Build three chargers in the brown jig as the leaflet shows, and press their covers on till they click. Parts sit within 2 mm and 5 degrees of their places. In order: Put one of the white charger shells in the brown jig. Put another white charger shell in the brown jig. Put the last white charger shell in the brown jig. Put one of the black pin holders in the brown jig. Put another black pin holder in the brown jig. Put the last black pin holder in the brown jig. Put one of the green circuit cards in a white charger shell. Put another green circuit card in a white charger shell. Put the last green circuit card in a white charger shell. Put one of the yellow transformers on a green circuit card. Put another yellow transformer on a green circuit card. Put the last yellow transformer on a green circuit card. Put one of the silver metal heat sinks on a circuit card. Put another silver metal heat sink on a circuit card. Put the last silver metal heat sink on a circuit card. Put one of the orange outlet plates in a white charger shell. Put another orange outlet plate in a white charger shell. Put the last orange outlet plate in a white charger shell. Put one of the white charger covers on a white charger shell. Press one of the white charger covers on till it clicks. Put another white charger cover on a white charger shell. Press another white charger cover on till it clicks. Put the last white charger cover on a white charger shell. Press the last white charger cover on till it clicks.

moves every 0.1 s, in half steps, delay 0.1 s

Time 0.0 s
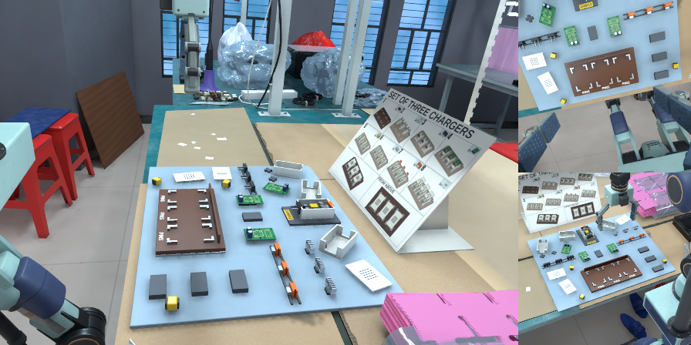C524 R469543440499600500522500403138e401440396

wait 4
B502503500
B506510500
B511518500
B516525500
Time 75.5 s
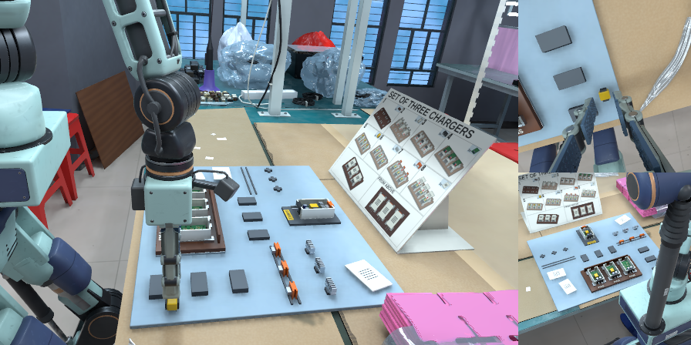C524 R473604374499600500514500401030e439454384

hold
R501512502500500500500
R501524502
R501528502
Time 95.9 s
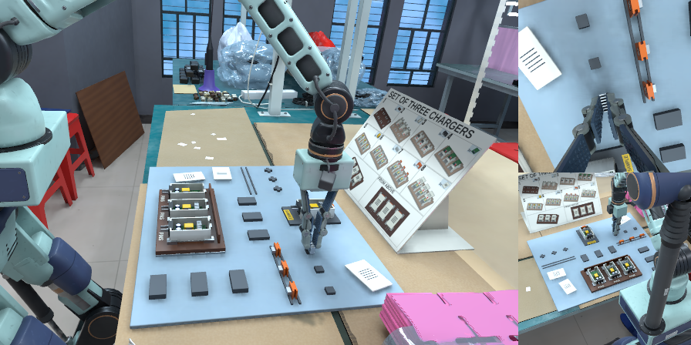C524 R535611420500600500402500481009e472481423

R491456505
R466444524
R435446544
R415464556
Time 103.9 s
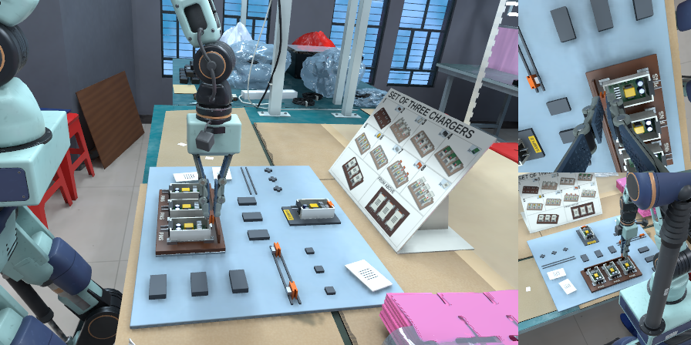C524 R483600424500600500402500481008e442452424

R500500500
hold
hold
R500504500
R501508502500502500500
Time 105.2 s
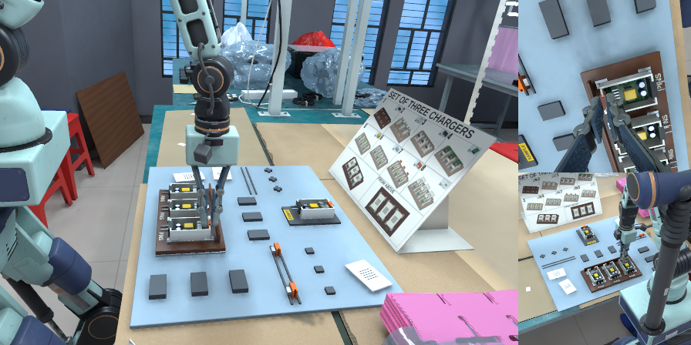C524 R482606425499600500402499482008e447456425

hold
hold
hold
R502498499
R506484493
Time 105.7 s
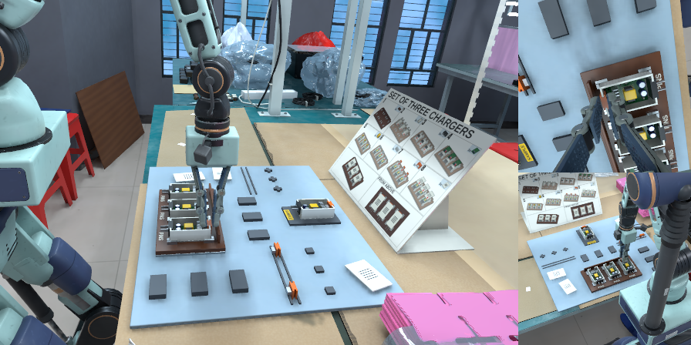C524 R482606425499600500402499482012e447456425

R516470485500500500508
R541476461
R568492437
R585502420
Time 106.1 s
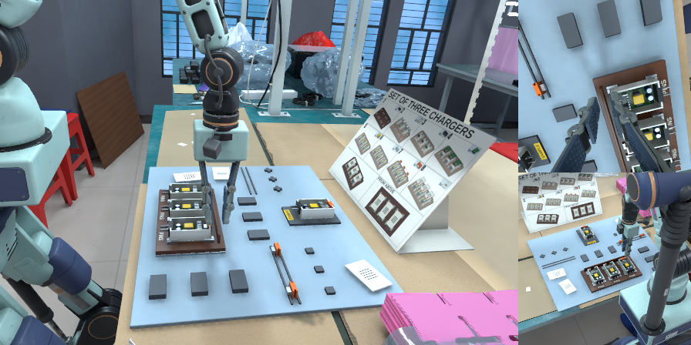C524 R491601417499600500402499482020e448456421

R588502417
R587500420
R587500420
R583500421
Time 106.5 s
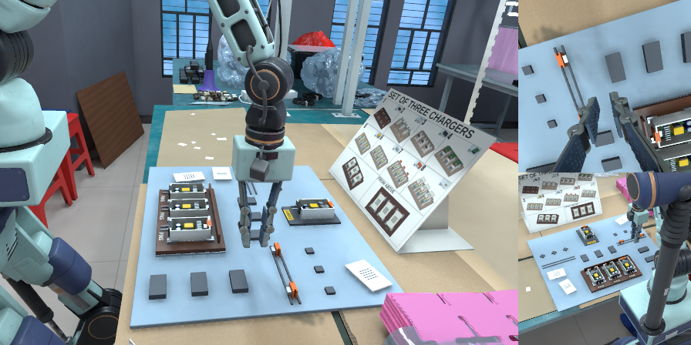C524 R508601402499600500402499482020e456461414

R576502426e538538453
R555512449e531534463
R535520469e523528481
R515516488e512516493
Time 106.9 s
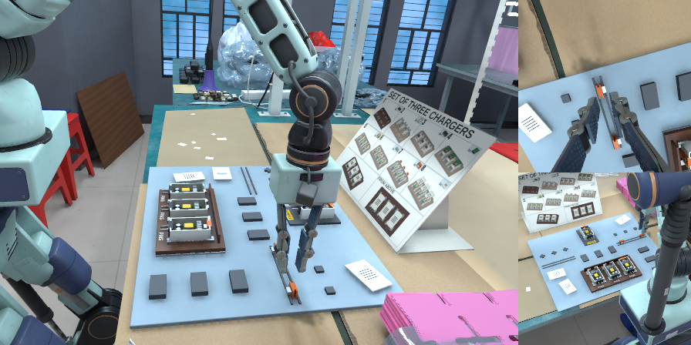C524 R523604388498600501402499482020e465471405

Re502504499
hold
hold
R502510499
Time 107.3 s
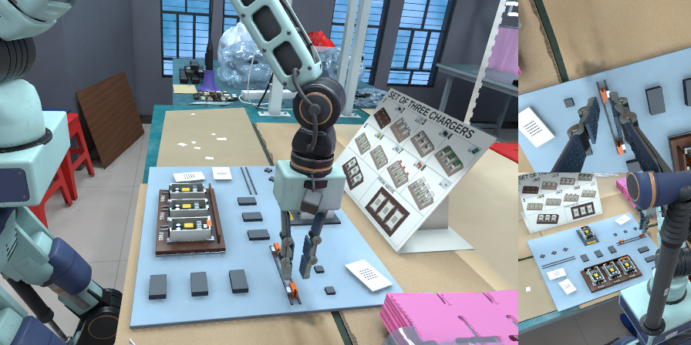C524 R524604387499600500402499482020e466472404

R500522500502498499500
R500528500
R500526500
R500520500
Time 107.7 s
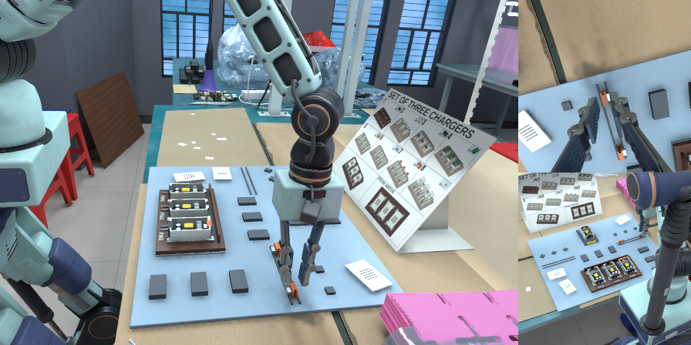C524 R524609387499600501402499481020e467474403

R500514500
R500508500
R500502500500500500486
R500500500
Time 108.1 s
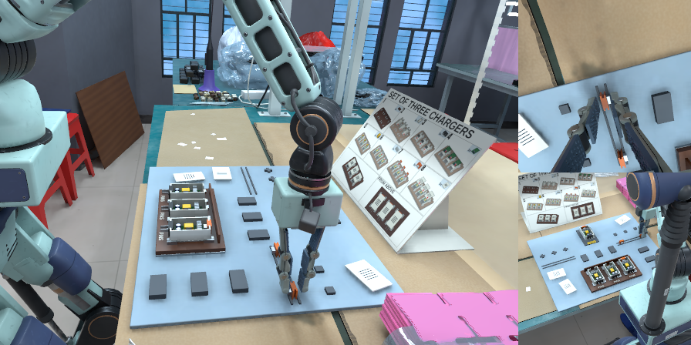C524 R524611387499600501402499481020e469476403

hold
hold
R500496500
R500480500
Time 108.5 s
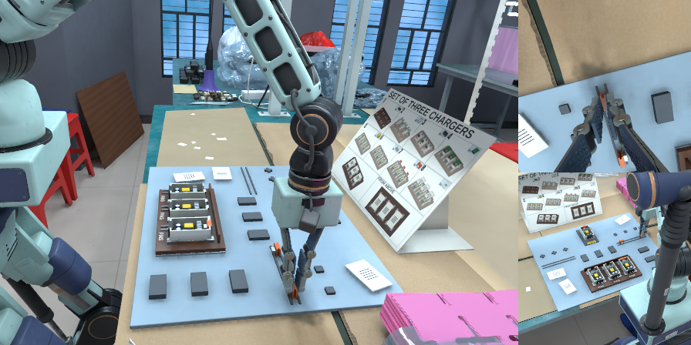C524 R524611387499600501402499481008e469476403

R496460506500500500497
R480446527
R461442549
R444460571
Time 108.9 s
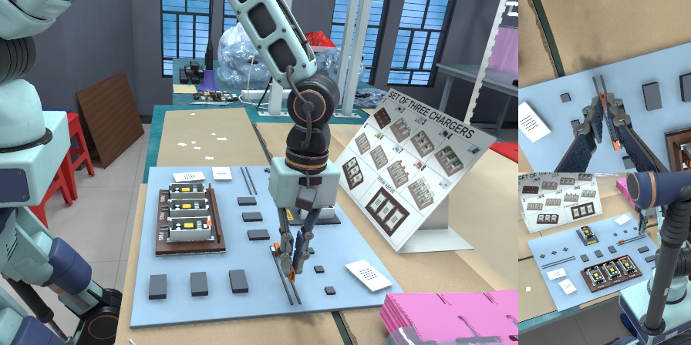C524 R521602391500600501402500481008e464470405

R434484585
R430498591
R430500591
R431500589
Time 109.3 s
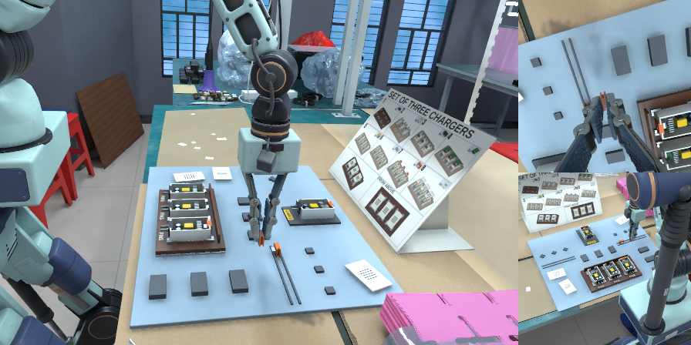C524 R506599409500600501402500481008e454460415

R432500590
R432500590
R430500591
R434500585500500500500
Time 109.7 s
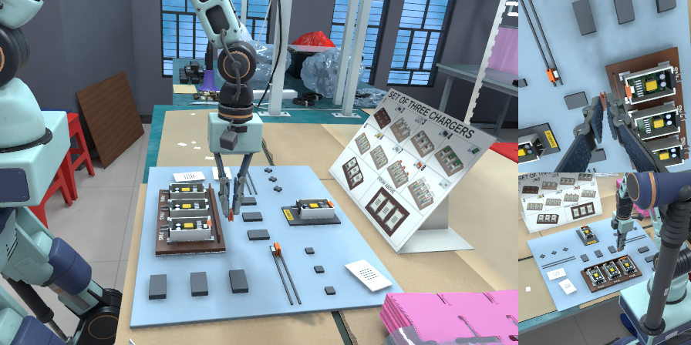C524 R491599428500600500402500481008e446455425

R439500577
R454506558
R473508536
R487508516
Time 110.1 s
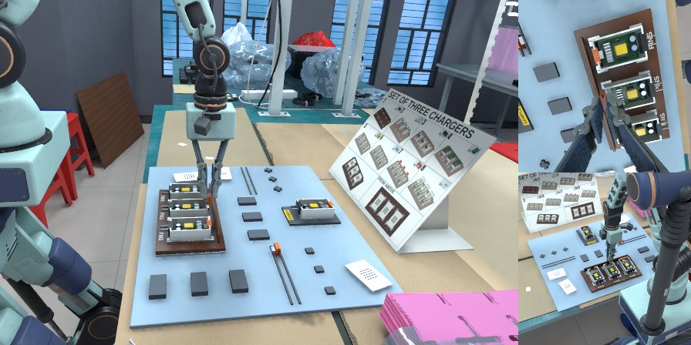C524 R479600443500600500402500481008e438453433

hold
hold
hold
R501502502
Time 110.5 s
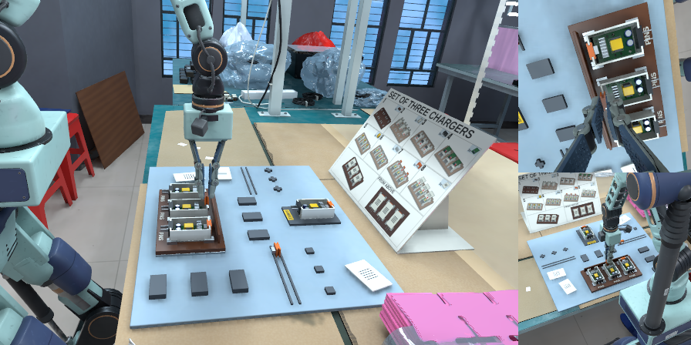C524 R478600444500600500402500481008e438453434

R501506502
R502510499
R502514499
R500516500
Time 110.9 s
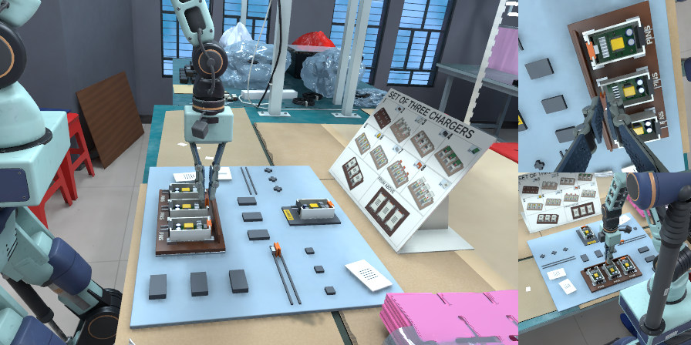C524 R479602444500600500402500481008e440454435

R500518500
R500514500
R500510500
R500506500
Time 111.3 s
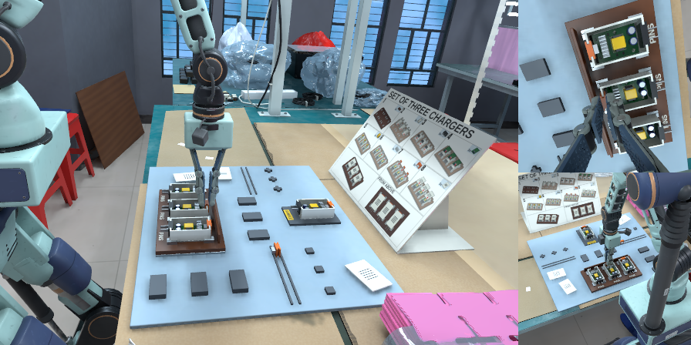C524 R479605444500600500402500481008e443456436

R500502500500500500504
R500500500
hold
hold
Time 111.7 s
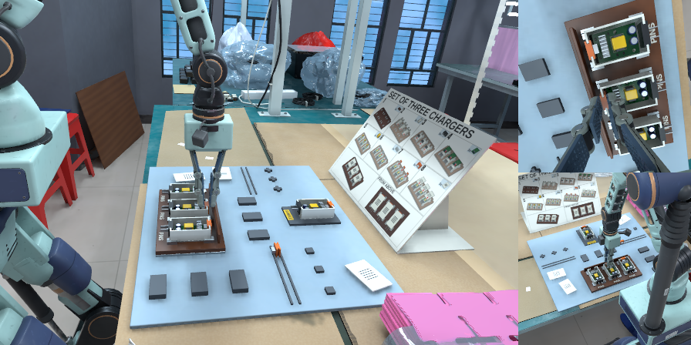C524 R479606444500600500402500481012e443456436

R500498500
R503484497
R512472491500500500508
R537478473
R563492452
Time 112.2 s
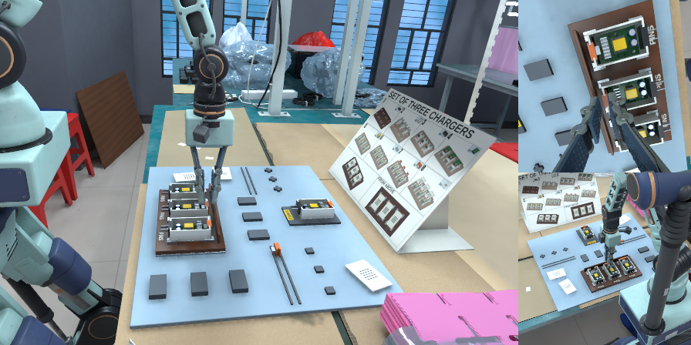C524 R481602443500600500402500481020e441455433

R580500441
R588500438
R588500438
R585500437500502500500
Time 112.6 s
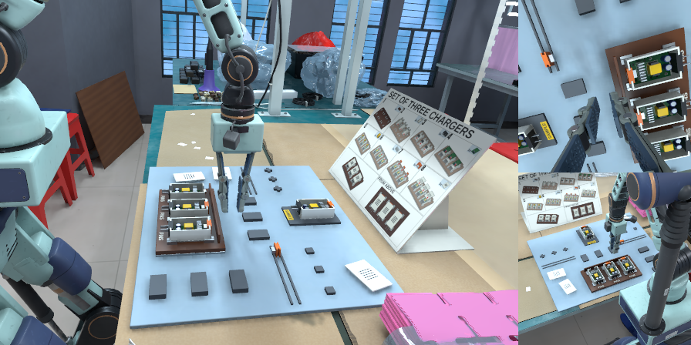C524 R498601430499600501402499481020e451460427

R582502441
R575504445
R552512463
R528518478
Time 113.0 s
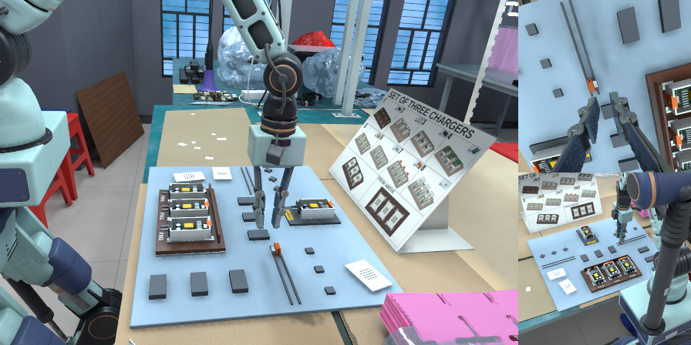C524 R515602418499600501402499482020e460466421

R512514493
hold
R500500500
hold
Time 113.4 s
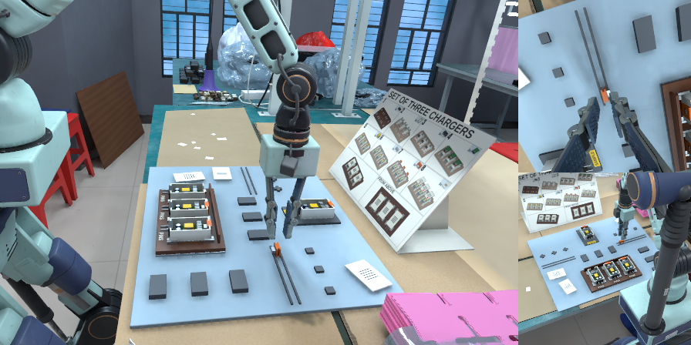C524 R518604417499600501402499482020e462468421

R500500500
hold
R500506500
R500518500
R500526500500498500500
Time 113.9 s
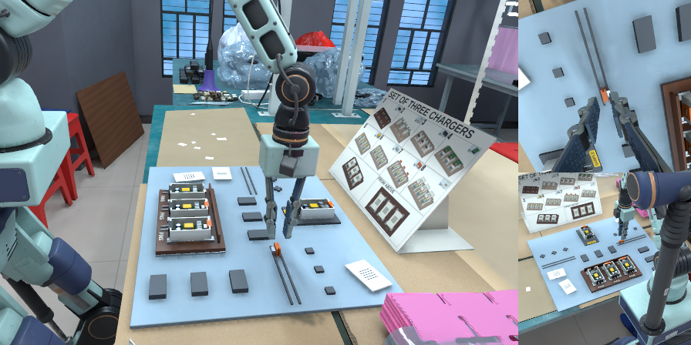C524 R518605416499600501402499482020e462469421

R500526500
R500520500
R500516500e509508495
R502512499e506506493
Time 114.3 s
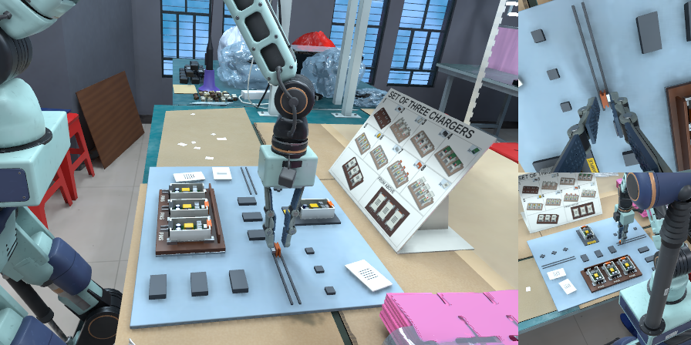C524 R518610417499600501402499481020e464471421

Re503502497
R500502500500500500486
hold
hold
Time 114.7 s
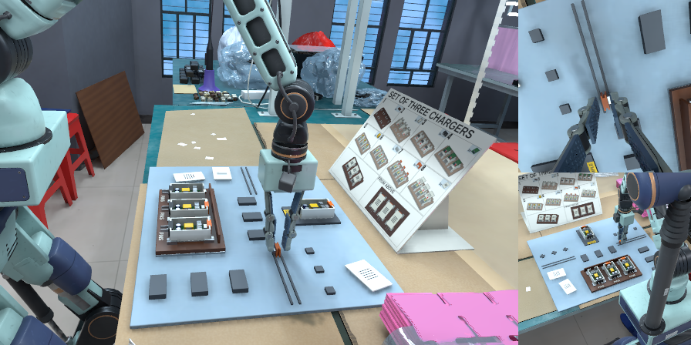C524 R518611416499600501402499481015e465472420

hold
hold
hold
R499488503500500500497
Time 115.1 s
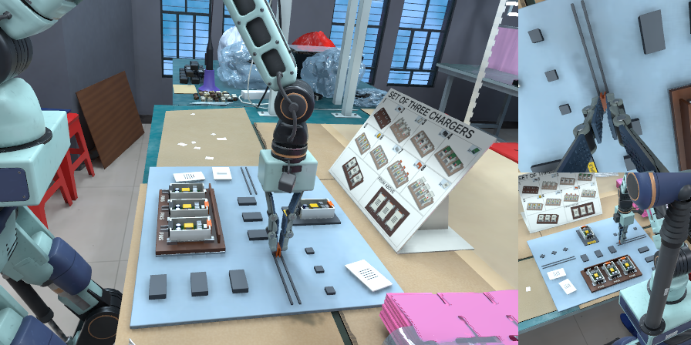C524 R518612416499600501402499481008e465472420

R499466503
R487450516
R464442540
R443452563
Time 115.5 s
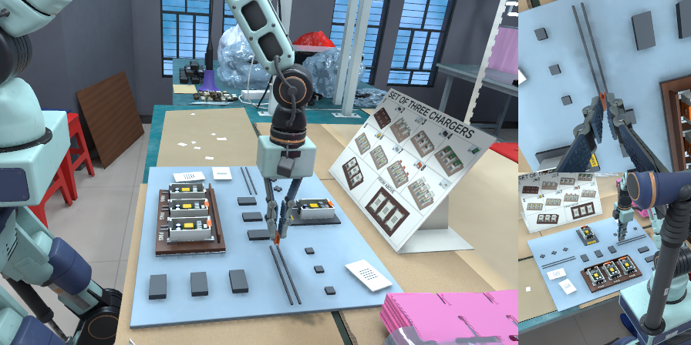C524 R514602421499600501402500481008e458465422

R429474578
R423494585498500501500
R420500588
R421500590
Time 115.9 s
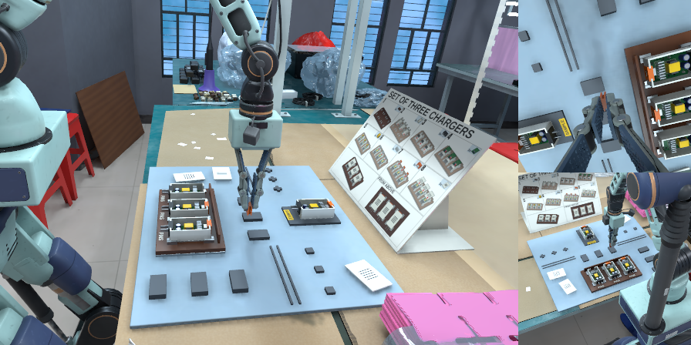C524 R498599438500600500402500481008e447458432

R422500588
R425500584
R427500584
R439502570
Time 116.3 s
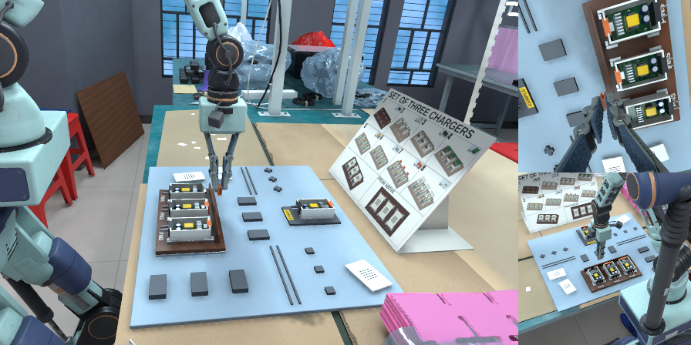C524 R483599455500600499402500481008e439455439

R456508547
R476508526
hold
hold
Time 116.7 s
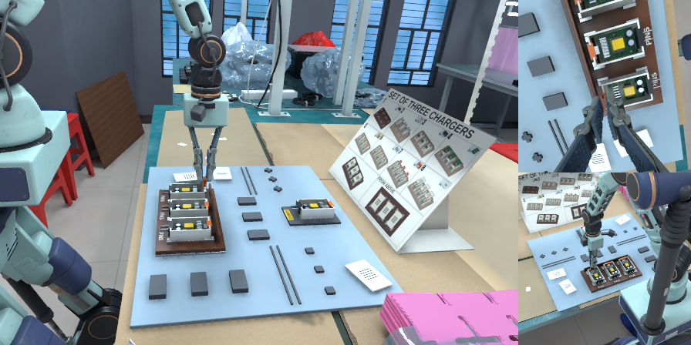C524 R475600464500600499402500481008e434455445

hold
hold
R500504500
R500508500
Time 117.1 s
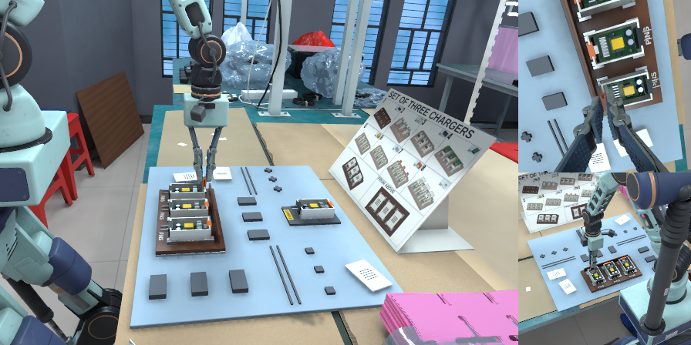C524 R475600463499600500402499481008e434455445

R500512500
R500514500
R500516500
R500516500
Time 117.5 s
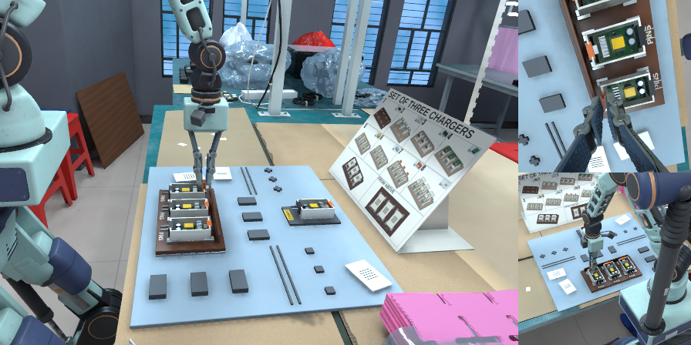C524 R475603463499600499402499481008e436457446

R500514500
R500510500
R500506500
R500502500502500499504
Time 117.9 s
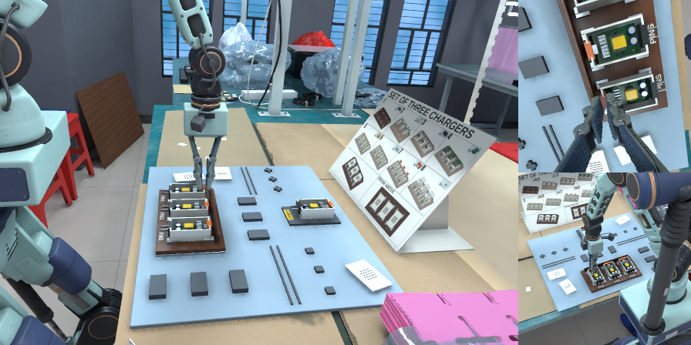C524 R475605463499600499402499481008e438458447

hold
hold
hold
R501498502
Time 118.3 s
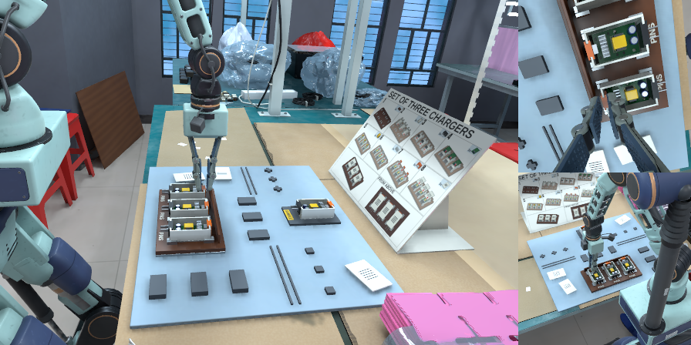C524 R475606463500600500402500481012e438458447

R501484508
R504472522500502500540
R511478558500502500540e487502518
R519492593498500501540e499522541
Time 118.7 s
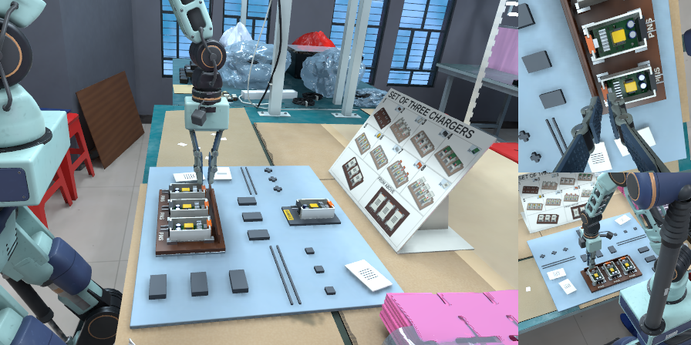C524 R475602467500600501402500482014e436456447

R520500614498500501540e500534556
R521502621500502500533e500538560
R520506614
R520514604
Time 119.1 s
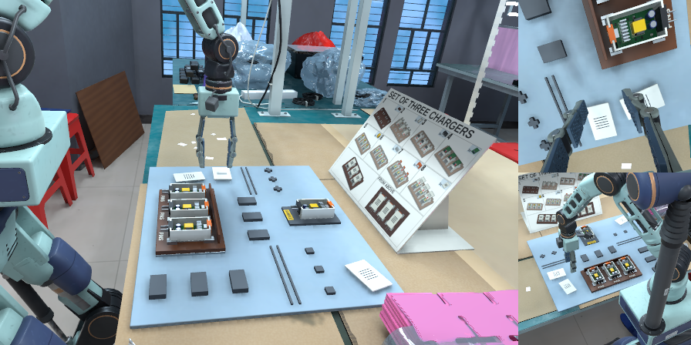C524 R480601492499600499402499483063e436463457

R514526570
R507534536
R502524512
hold
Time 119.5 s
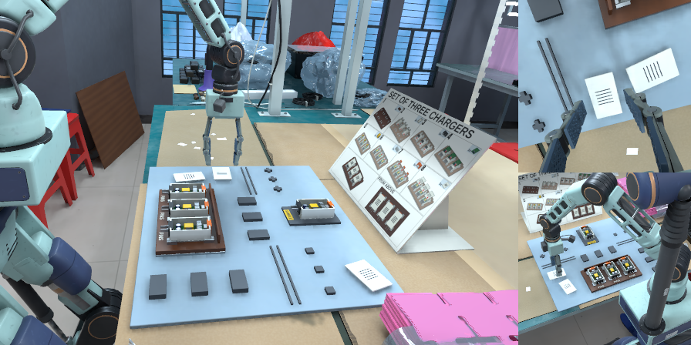C524 R482607505499600499402499483064e437472467

hold
hold
R502512499
R502524499
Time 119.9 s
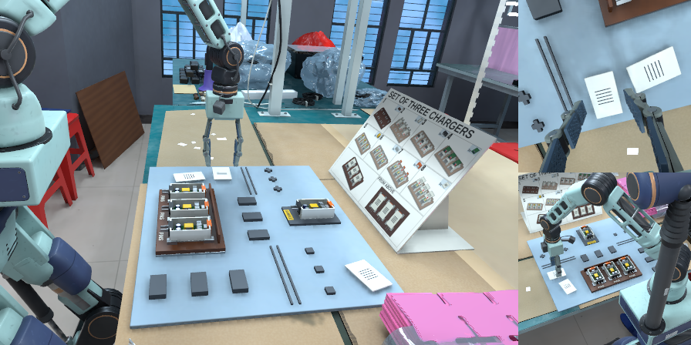C524 R482607505499600500402499483064e438473467

R502528499
R499524498
R499520498
R500514500
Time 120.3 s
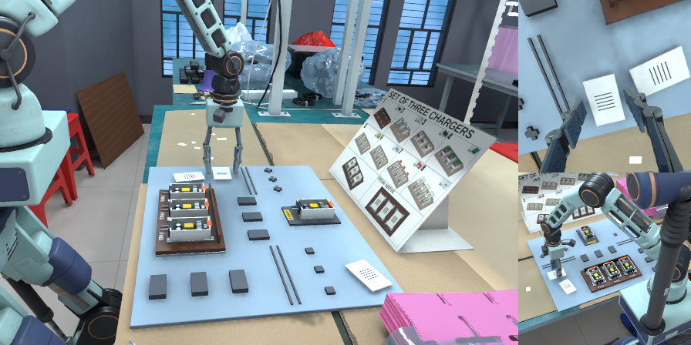C524 R482614504499600500402499483064e440476469

hold
R500504500500502500479
hold
R500500500500500500500
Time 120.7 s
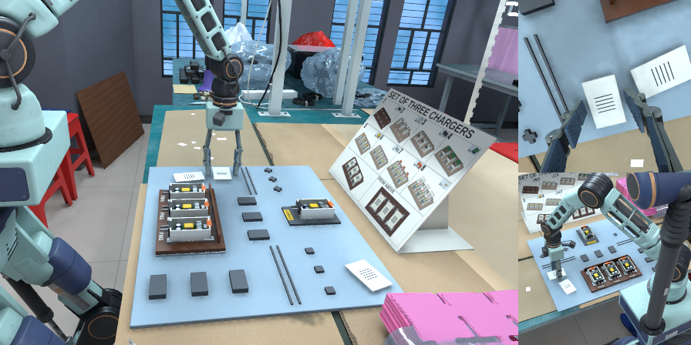C524 R482615505499600500401499484055e440477470

hold
hold
hold
R500498500500500500492
R499480498
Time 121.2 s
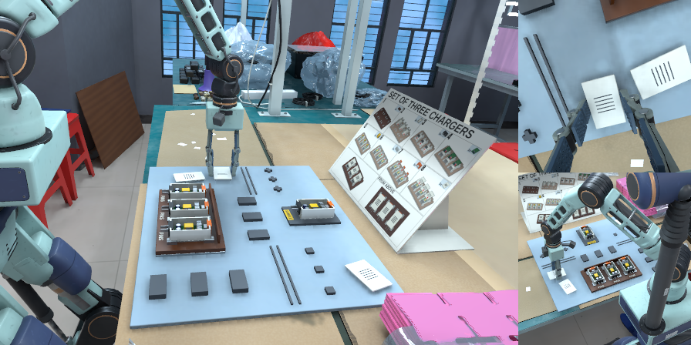C524 R482615505499600500401499483049e440477470

R497460493500498500500
R489444472500486500500
R479442450500472500500
R474460439500452500500
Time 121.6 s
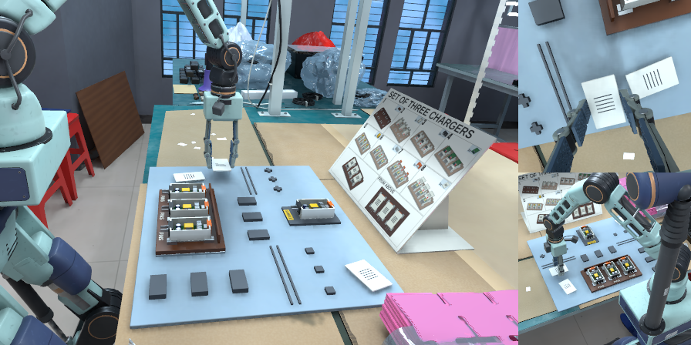C524 R481606500500600500403500476049e438471466

R476480437498436501500
R477494440498428501500
R479498444499426503500
R477500447499426503500
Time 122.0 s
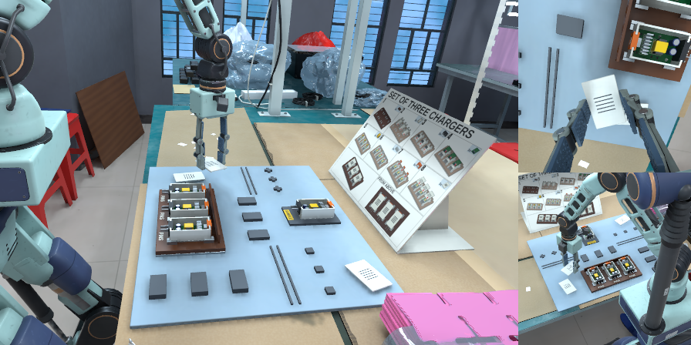C524 R475601487500600500425500434049e437461454

R478502448500426500500
R477500447500426500500
R476500443498426501500
R477500440498428501500
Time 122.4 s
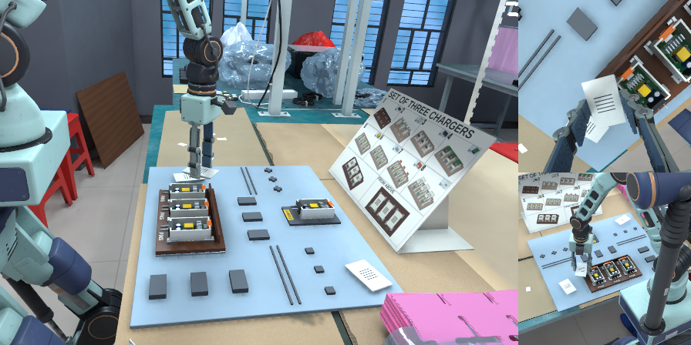C524 R470602474500600500478500402049e439456442

R474502439500430500500
R478504448500448500500
R486508463498470501500
R493506481
